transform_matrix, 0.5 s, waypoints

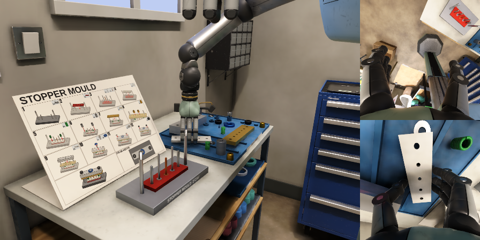R 470 -339 29, -1 4 -100, -13 99 4, 52, tips 0 -36 145, 23 34 147, 0 34 146, -23 34 146. L 373 240 446, 0 0 -100, 0 -100 0, 126, tips 0 76 145, 23 -74 147, 0 -74 147, -23 -74 147. Base. Camera 355 640 418, 15 -94 -31, -99 -15 1
right matrix: -0.992 -0.128 -0.006 0.470 -0.128 0.991 0.040 -0.339 0.001 0.040 -0.999 0.029; gripper: 0.052; thumb: 0.000 -0.036 0.145; index: 0.023 0.034 0.147; middle: 0.000 0.034 0.146; ring: -0.023 0.034 0.146
left matrix: 1.000 0.001 -0.002 0.373 0.001 -1.000 0.000 0.240 -0.002 0.000 -1.000 0.446; gripper: 0.126; thumb: 0.000 0.076 0.145; index: 0.023 -0.074 0.147; middle: 0.000 -0.074 0.147; ring: -0.023 -0.074 0.147
base: 0.000 0.000 0.000

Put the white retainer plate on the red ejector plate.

right gripper: 0.030; thumb: 0.000 -0.009 0.138; index: 0.023 0.018 0.144; middle: 0.000 0.018 0.144; ring: -0.023 0.018 0.144
left matrix: 1.000 0.001 -0.002 0.372 0.001 -1.000 0.001 0.240 -0.002 -0.001 -1.000 0.446
